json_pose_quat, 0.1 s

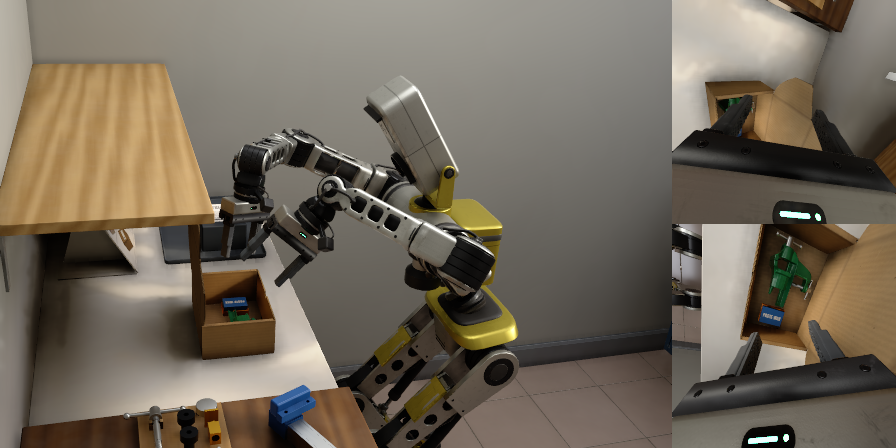R 505 14 974, 17 12 -98, 85 49 21, 66. L 494 227 1043, 67 -3 -74, 74 -3 67, 85. Base. Camera 784 1537 1779, -28 -86 -43, -96 28 7
{"right": {"position": [0.505, 0.014, 0.974], "rotation": [0.044, 0.496, 0.862, 0.096], "gripper": 0.066}, "left": {"position": [0.494, 0.227, 1.043], "rotation": [0.258, 0.673, 0.647, 0.248], "gripper": 0.085}, "base": [0.000, 0.000, 0.000]}

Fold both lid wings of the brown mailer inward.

{"right": {"position": [0.507, 0.000, 0.980], "rotation": [0.076, 0.427, 0.895, 0.106], "gripper": 0.069}, "left": {"position": [0.502, 0.211, 1.051], "rotation": [0.263, 0.671, 0.646, 0.251]}}
